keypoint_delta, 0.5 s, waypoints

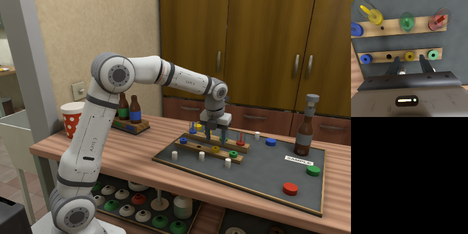R 158 455 869, 9 98 17, 87 0 -50, 54. Base. Camera 1662, 0 38 93, 100 1 0

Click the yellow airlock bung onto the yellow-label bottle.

R499538498501500500501500500 B500500500
